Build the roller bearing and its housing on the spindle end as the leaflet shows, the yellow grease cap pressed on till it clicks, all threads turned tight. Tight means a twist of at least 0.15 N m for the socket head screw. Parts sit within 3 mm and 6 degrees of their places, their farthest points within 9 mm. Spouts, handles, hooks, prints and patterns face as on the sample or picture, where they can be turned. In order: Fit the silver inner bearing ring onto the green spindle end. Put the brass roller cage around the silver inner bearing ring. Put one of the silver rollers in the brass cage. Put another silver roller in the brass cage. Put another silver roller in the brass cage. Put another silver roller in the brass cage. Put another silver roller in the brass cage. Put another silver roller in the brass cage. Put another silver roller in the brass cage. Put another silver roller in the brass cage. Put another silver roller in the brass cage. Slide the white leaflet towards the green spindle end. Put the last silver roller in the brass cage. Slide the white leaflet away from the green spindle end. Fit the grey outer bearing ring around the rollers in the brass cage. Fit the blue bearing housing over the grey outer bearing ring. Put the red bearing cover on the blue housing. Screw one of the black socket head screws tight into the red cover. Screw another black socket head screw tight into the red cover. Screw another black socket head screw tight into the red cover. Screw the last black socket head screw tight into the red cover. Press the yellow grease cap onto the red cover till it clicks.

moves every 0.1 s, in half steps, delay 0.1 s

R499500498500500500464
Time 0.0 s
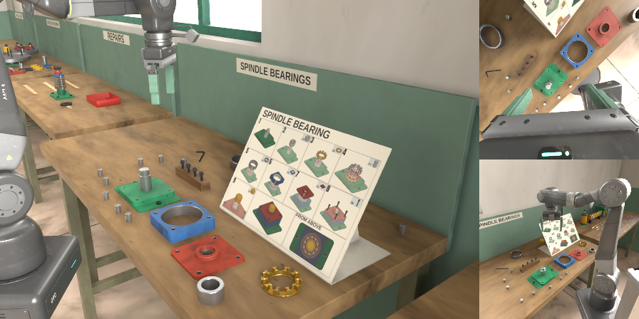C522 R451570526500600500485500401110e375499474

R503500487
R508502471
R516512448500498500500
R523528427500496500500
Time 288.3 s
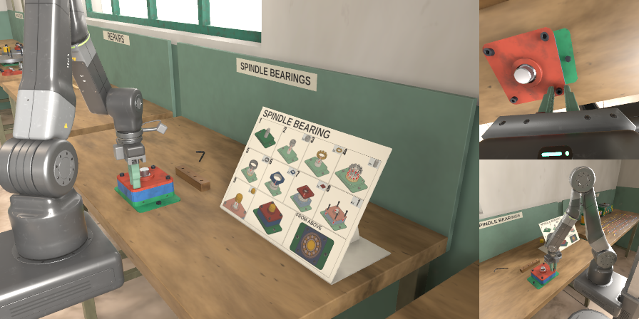C522 R426632529500600500545500411019e404489500

R502498499500384500500
R500498500500384500500
R499500498500382500500
R499500498500382500500
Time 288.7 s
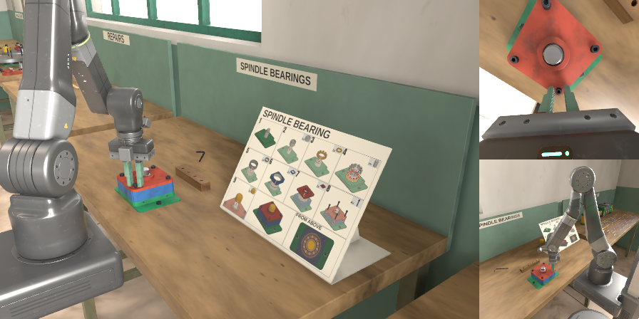C522 R426632529500600500600500490019e404489499

R499500498500384500500
R499500498500384500500
R501500498500382500500
R502498499500382500500
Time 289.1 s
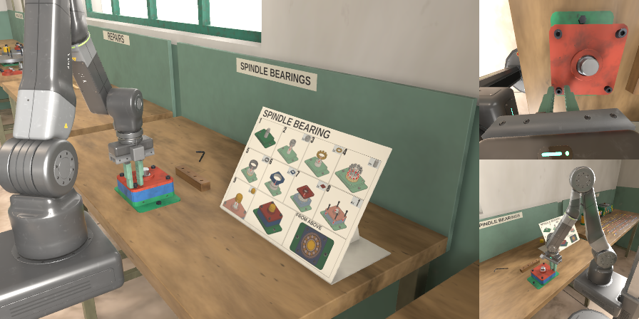C522 R426632529500600500570500572019e404489500

R500498500500382500500
R499500498500382500500
R499500498500384500500
R499500498500384500500
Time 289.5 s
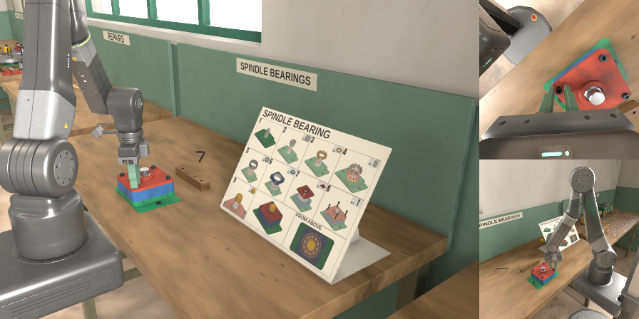C522 R426632529500600500498500600019e404489500

R499498498500382500500
R501498498501390502481
R502500499501434502500
R502500499502478499500
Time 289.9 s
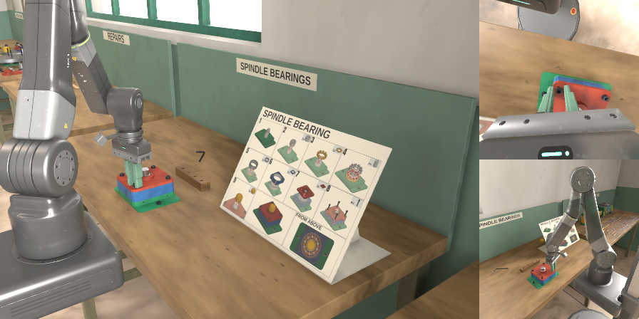C522 R426632529500600499418500558019e404489500

hold
R501500498500500500500
hold
hold
R501500498500550500500
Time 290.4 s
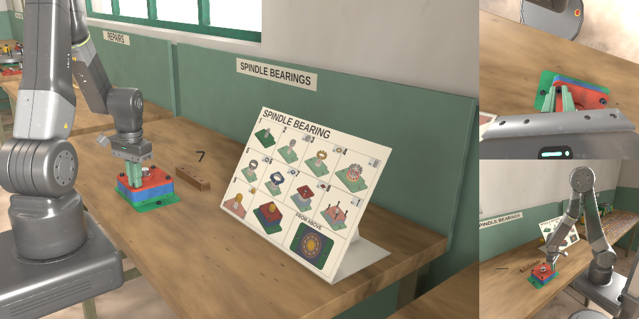C522 R426632529500600500416500554011e404489500

R501500498500600500500
R499500498500616500500
R499500498500616500500
R499500498500618500500
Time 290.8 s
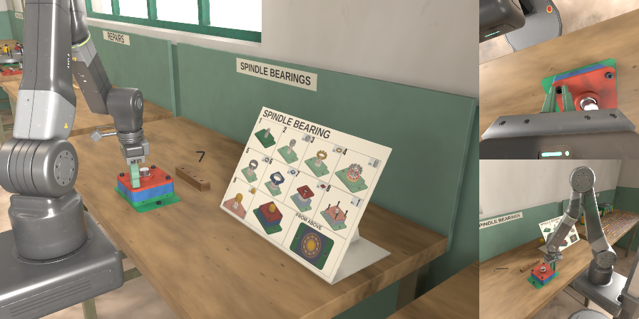C522 R426632529500600500461500592011e404489500

R499500498500618500500
R500500500500616500500
R500500500500616500500
R500500500500618500500
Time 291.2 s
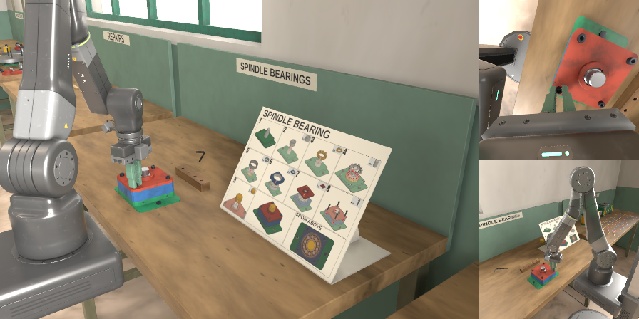C522 R426632529500600500557500582011e404489500

R500500500500618500500
R500500500500618500500
R501500502500616500500
R501500502500616500500
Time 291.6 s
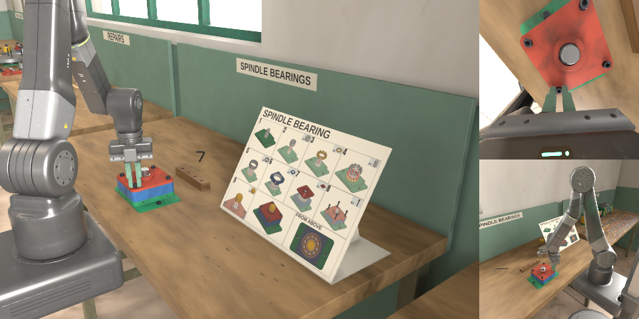C522 R426632529500600500600500506011e404489500

R502498501500618500500
R502498501502618499500
R502498501502616499500
R502498501500616500500
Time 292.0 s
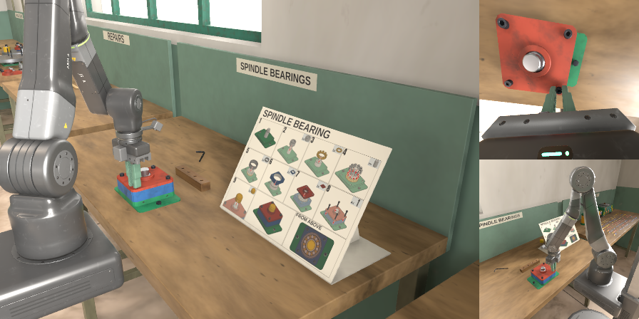C522 R425632529500600500567500426011e404489500

R502498501500618500500
R502498501499618498500
R504498499499618498500
R504498499501616498500
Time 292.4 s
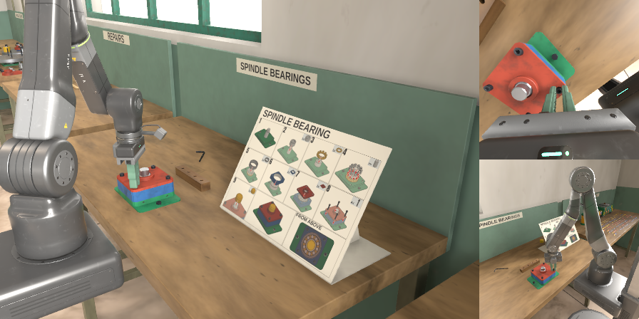C522 R425632529500600500494500400011e404489500

R504498499499616498500
R504498499500618500500
R504498499500610500510
R503498497499568498508
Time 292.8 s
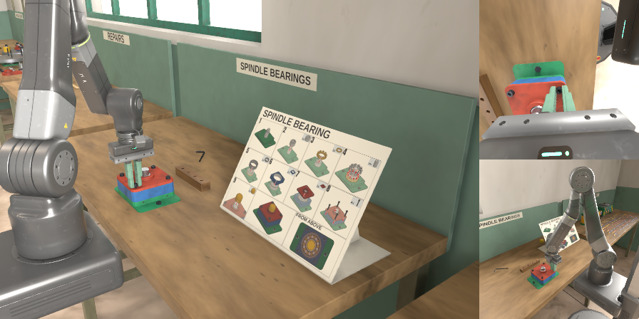C522 R425632529499600500413499451011e404489500

hold
hold
R502500499500492500500
R500500500500450500500
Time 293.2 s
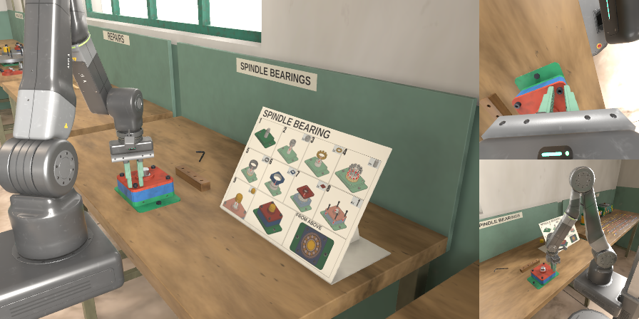C522 R426632529500600499405500468019e404489500

R499500498500406500500
R499498498500386500500
R499498498500382500500
R499500498501382502500
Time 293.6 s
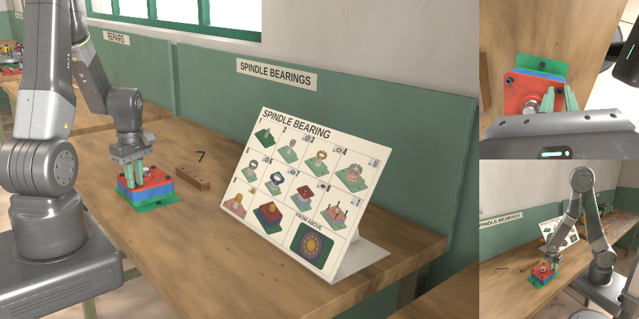C522 R426632529500600500439500421019e404489500

R501500498501384502500
R502500499500384500500
R500498500500382500500
R499498498500382500500
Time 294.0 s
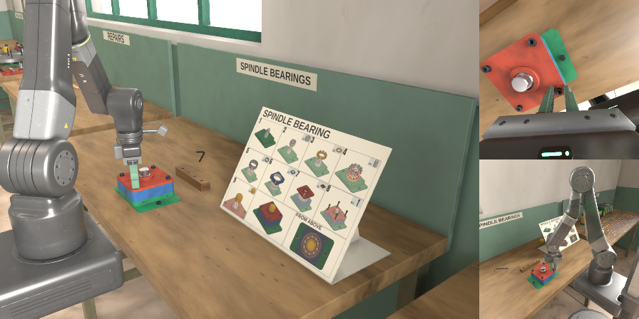C522 R426632529500600500534500406019e404489500

R499500498500384500500
R499500498500384500500
R499500498500382500500
R501500498500382500500
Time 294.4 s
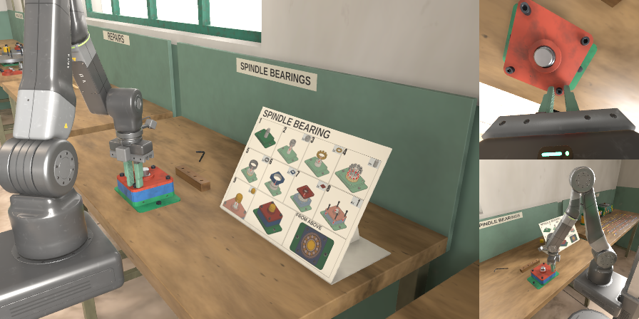C522 R426632529500600500595500468019e404489500

R502498499500382500500
R500498500500384500500
R499500498500384500500
R499500498500382500500
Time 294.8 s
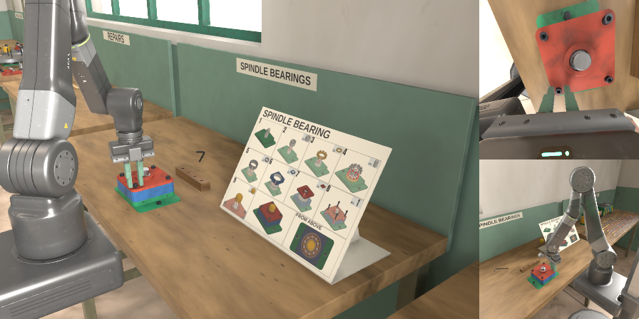C522 R426632529500600500584500554019e404489500

R501500498500382500500
R501498498500382500500
R499498498500384500500
R500500500500384500500
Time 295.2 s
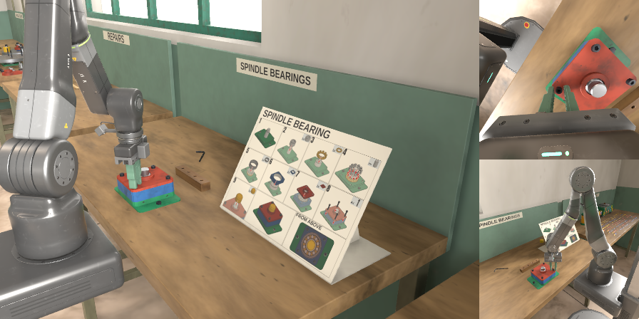C522 R426632529500600500509500600019e404489500

R500500500500382500500
R499500498500382500500
R499498498500392500481
R501498498501434502500
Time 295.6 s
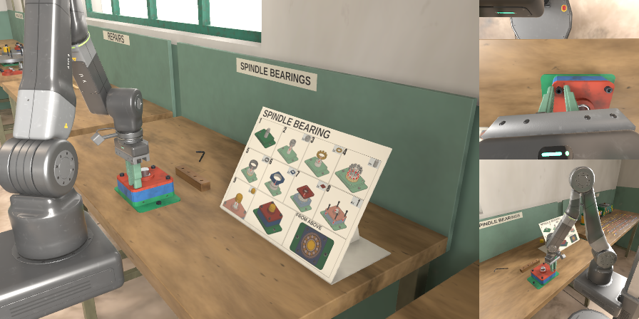C522 R426632529500600500436500577019e404489500

R501500498501476502500
hold
hold
hold
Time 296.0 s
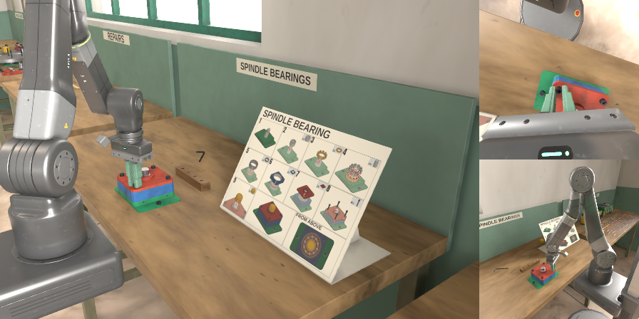C522 R426632529499600500416500554011e404489500

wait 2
R501500498499550498500
R501500498499600498500
R499500498500616500500
R500500500500616500500
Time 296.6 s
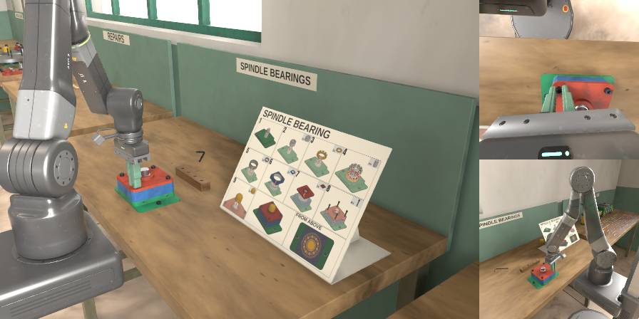C522 R426632529500600500433500574011e404489500

R500500500500618500500
R500500500500618500500
R500500500500616500500
R500500500500616500500
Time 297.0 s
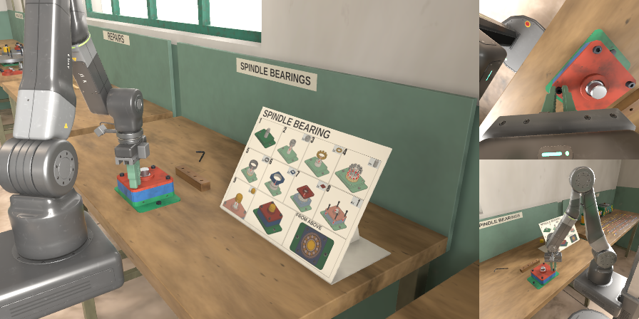C522 R426632529500600500517500599011e404489500

R500500500500618500500
R500500500500618500500
R500498500500618500500
R500498500500618500500
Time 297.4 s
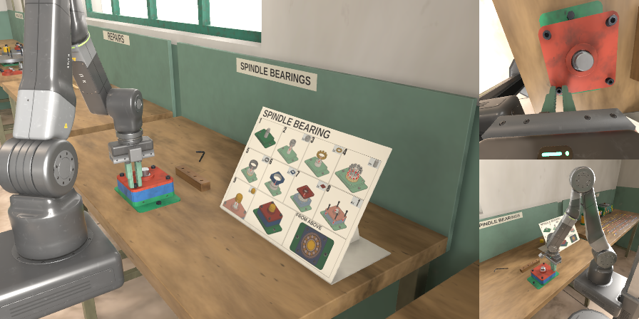C522 R426632529500600500587500549011e404489500

R502498499500616500500
R502498499500616500500
R502498499500618500500
R502498499500618500500
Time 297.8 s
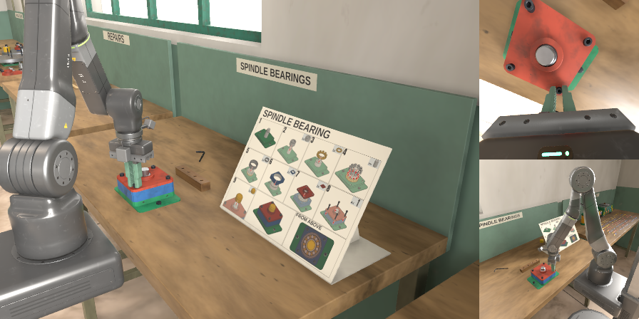C522 R426632529500600500588500452011e404489500

R502498499500618500500
R502498499500616500500
R502498499500616500500
R502498499500618500500
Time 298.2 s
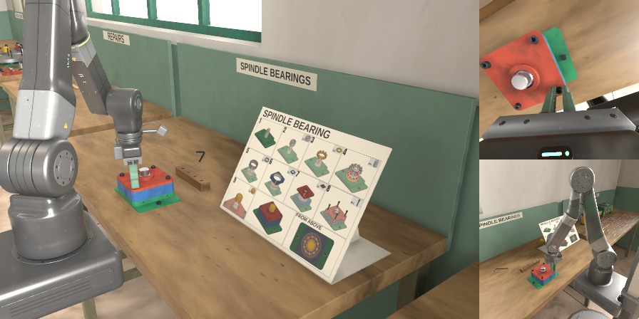C522 R426633529500600500517500401011e404489500

R502498499500618500500
R502498499500618500500
R502498499500618500500
R502498499500608500510
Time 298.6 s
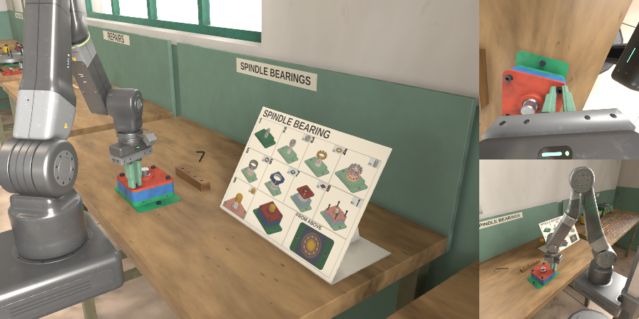C522 R426633529500600500433500425011e404489500

R502498499500566500507
R502498499500524500500
hold
R499500498500492500500
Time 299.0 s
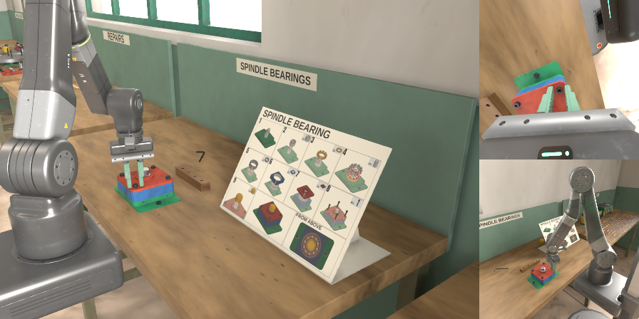C522 R426632529500600500405500468021e404489500

R499500498500448500500
R501500498500404500500
R501500498500386500500
R499500498500384500500
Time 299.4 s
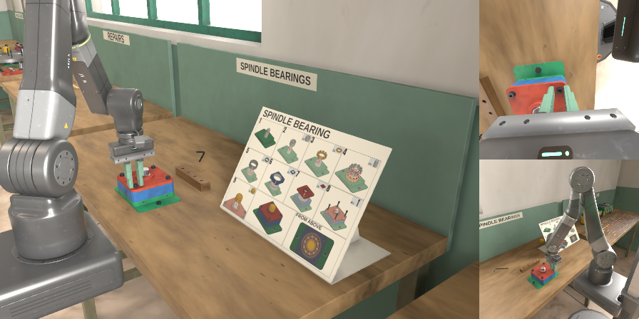C522 R426633529500600500423500436018e404489500

R499498498500384500500
R499498498500382500500
R499500498500382500500
R499500498500384500500
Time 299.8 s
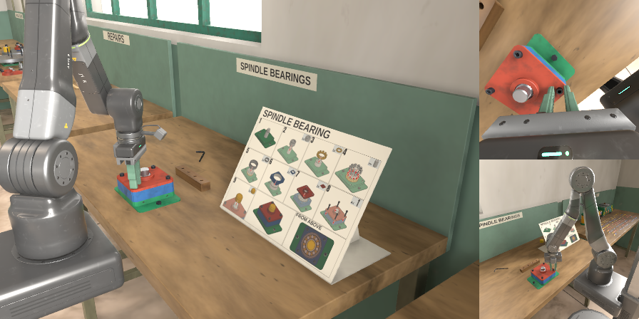C522 R426632529500600500490500400018e404489500

R501498498500384500500
R501498498500382500500
R499500498500382500500
R500500500500384500500
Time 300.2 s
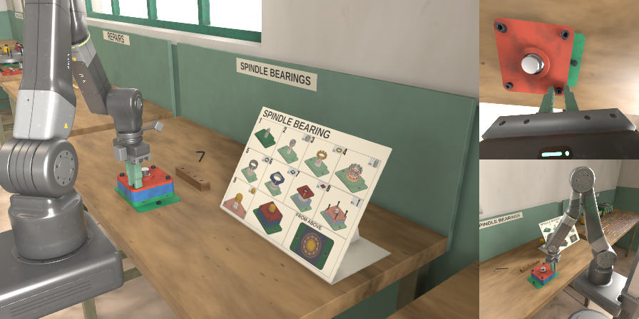C522 R426632529500600500579500439018e404489500

R500500500500384500500
R501500498500382500500
R501498498500382500500
R499498498500384500500
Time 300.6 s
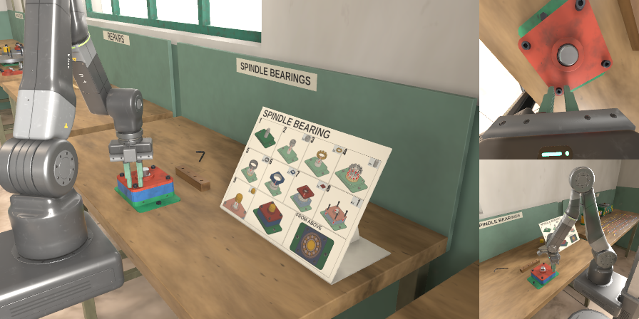C522 R426633529500600500599500513018e404489500

R499500498500384500500
R499500498500382500500
R500500500500382500500
R500498500500382500500
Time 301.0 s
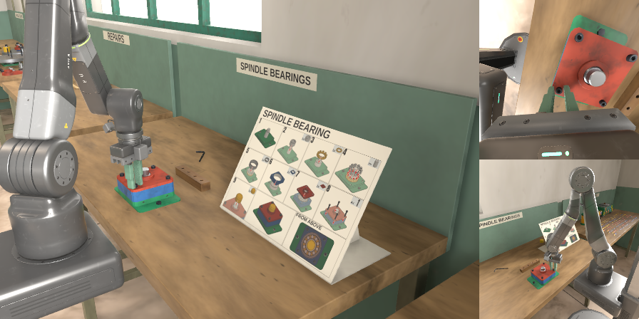C522 R426633529500600500552500586018e404489500

R501498498500382500500
R501500498500384500500
R499500498500384500500
R500500500500390500481
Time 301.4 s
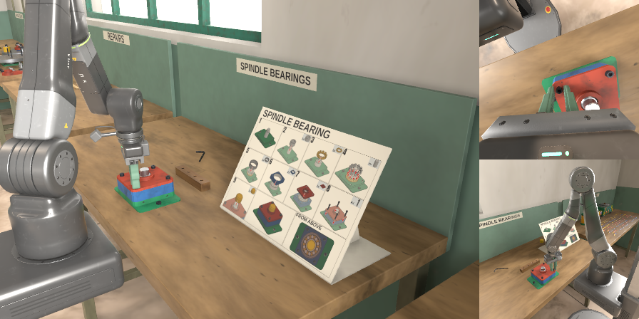C522 R426632529500600500465500594018e404489500

R500498500501432502500
R501498498501478502500
R501500498
hold
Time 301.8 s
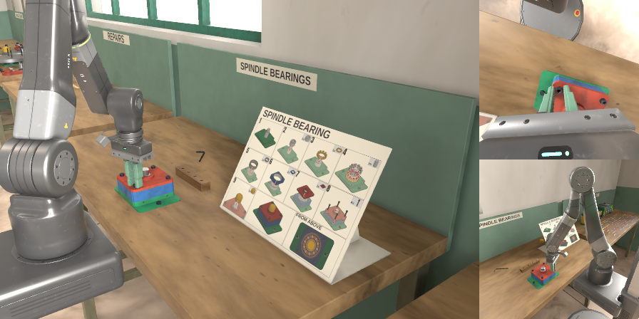C522 R426632529500600500416500555018e404489500

hold
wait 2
R499500498500548500500
R499500498499596498500
R499500498499612498500
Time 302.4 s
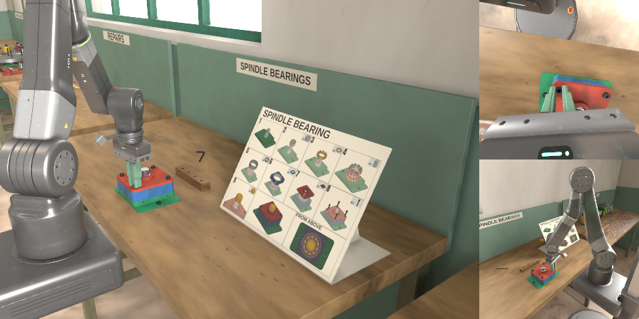C522 R426632529500600500433500574012e404489500

R499500498500612500500
R499500498500612500500
R499500498500614500500
R500500500500614500500
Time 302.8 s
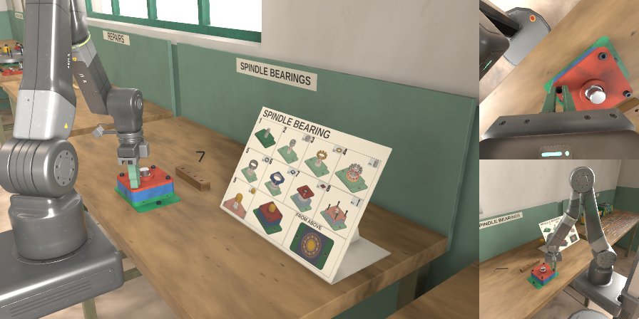C522 R426632529500600500501500600012e404489500

R500500500500612500500
R500500500500612500500
R500500500500614500500
R500500500500614500500
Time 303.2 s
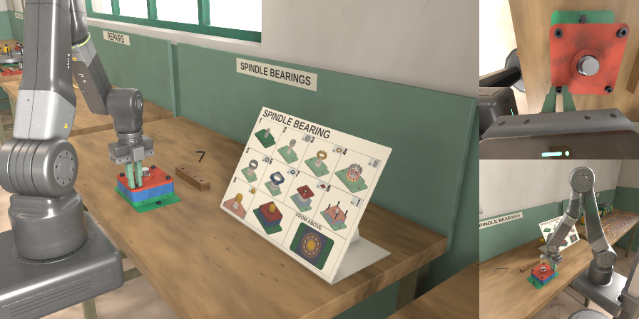C522 R426632529500600500577500564012e404489500

R500500500500612500500
R500500500500612500500
R501500502500614500500
R502500501500614500500
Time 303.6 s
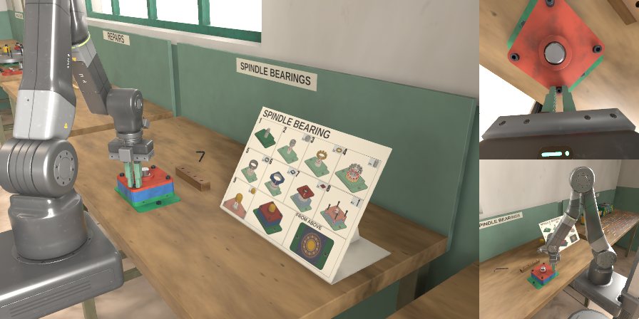C522 R426633529500600500596500472012e404489500

R502500501502612499500
R502500501501612498500
R502500499499614498500
R502500499500614500500
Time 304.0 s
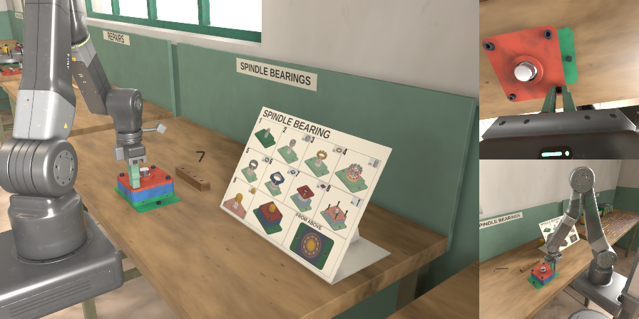C522 R425633529500600500541500409012e404489500

R502500499500612500500
R502500499500612500500
R502500499499614498500
R502500499499614498500
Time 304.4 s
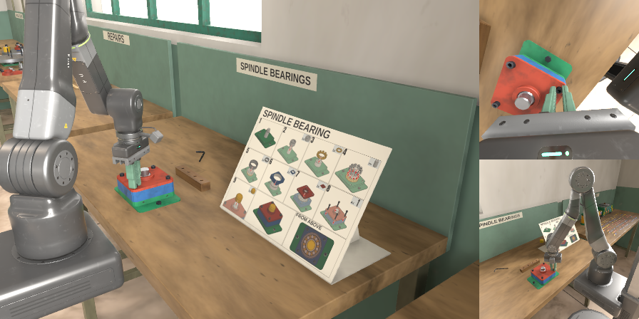C522 R425633529500600500467500406012e404489500

R502500499500604500510
R501500498502564499507
R501500498502522499500
R501500498500504500500
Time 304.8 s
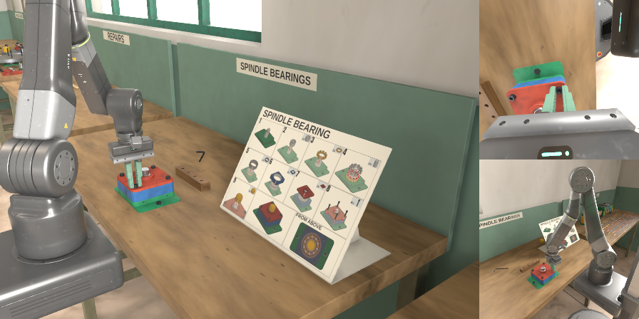C522 R426633529500600500413500451012e404489500

hold
hold
R501498498500492500500
R501498498500452500500
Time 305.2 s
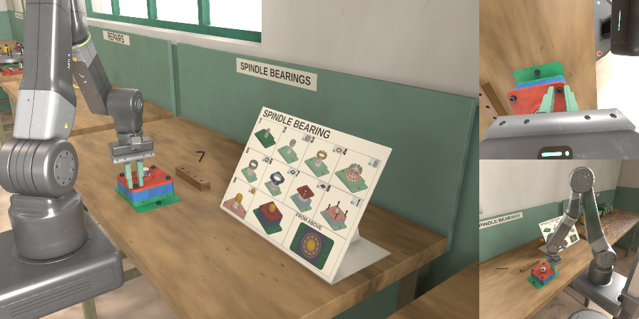C522 R426633529500600500413500451019e404489500

R500500500500408500500
R500500500500390500500
R499498498500388500500
R499498498500386500500
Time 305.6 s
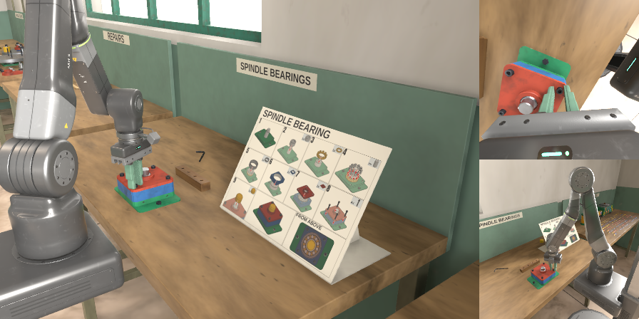C522 R426633529500600500462500407019e404489500

R499500498500386500500
R501500498500388500500
R501500498500388500500
R500500500500386500500
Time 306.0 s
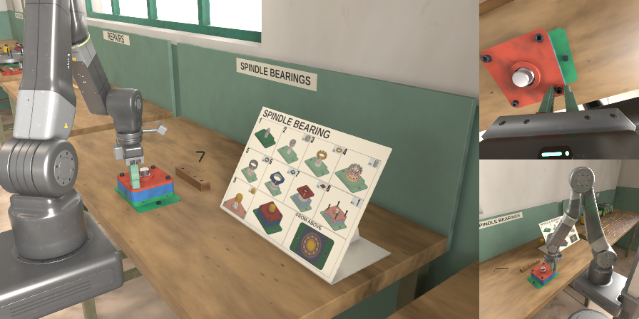C522 R426633529500600500546500411019e404489500

R500500500500386500500
R499498498500388500500
R501498498500388500500
R499500498500386500500
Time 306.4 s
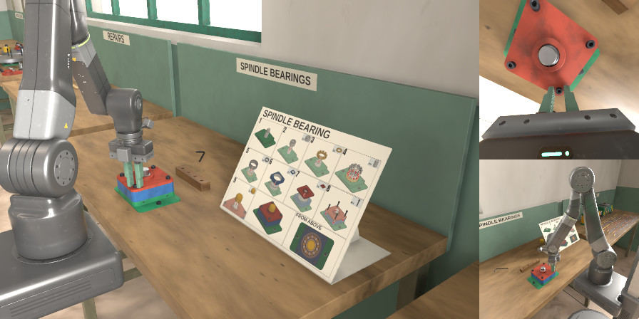C522 R426633529500600500598500478019e404489500

R499500498500386500500
R499500498500388500500
R501498498500388500500
R502498499500386500500
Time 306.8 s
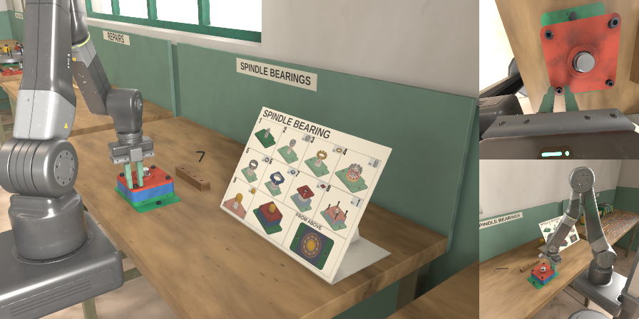C522 R426633529500600500580500560019e404489500

R500500500500386500500
R499500498500388500500
R499500498500388500500
R501500498500386500500
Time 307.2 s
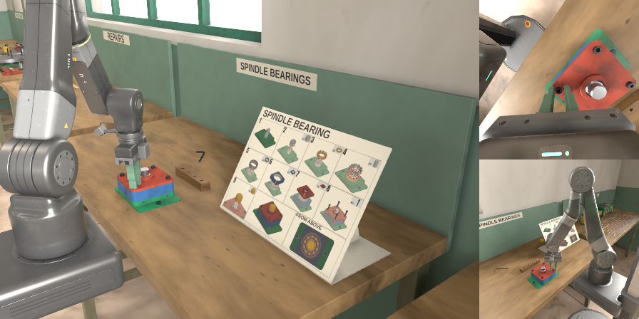C522 R426633529500600500516500599019e404489500

R500498500500386500500
R499498498500388500500
R499500498500396500481
R501500498500434500500
